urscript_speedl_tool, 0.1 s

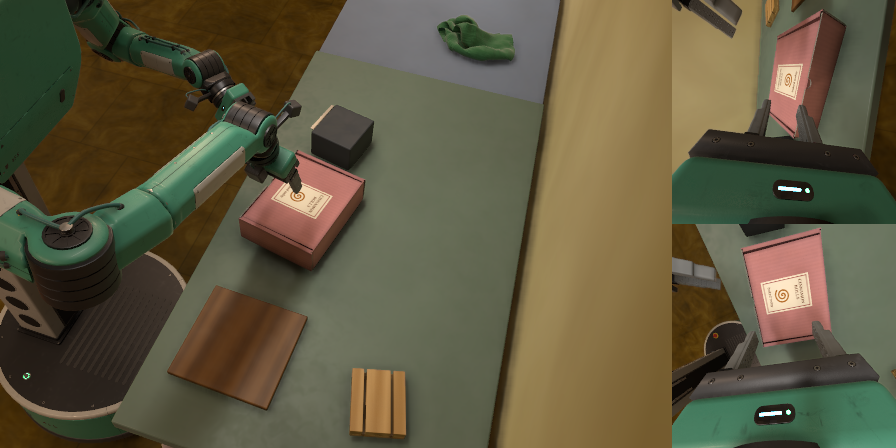R -75 914 813, 17 93 31, 86 1 -50, 80. L -124 980 977, 63 41 -66, -37 91 21, 38. Base. Camera 1113, 4 79 61, 100 -4 0

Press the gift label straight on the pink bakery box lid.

halt
